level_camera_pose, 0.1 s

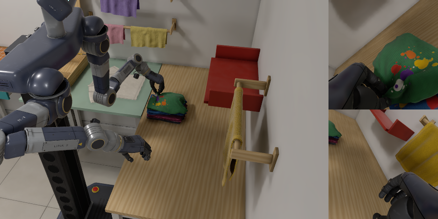R -105 869 763, 12 99 8, 86 -14 50, 30, tips 15 24 124, 21 69 125, 4 69 125, -13 70 122, -28 72 109. L -39 1089 1452, 10 99 -2, -98 10 17, 0, tips 15 -37 125, 21 -52 126, 5 -50 127, -13 -47 121, -27 -49 109. Base. Camera 1982, 0 64 77, 100 0 0
R474717441512599508586486550030t500500500i500500500m500500500r500500500l500500500 L490772613510599498402510517000t500500500i500500500m500500500r500500500l500500500 B500500500

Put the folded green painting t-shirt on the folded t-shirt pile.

Rt500501500 L490772613510599498402511517000t505462481i498521490m500512493r500499501
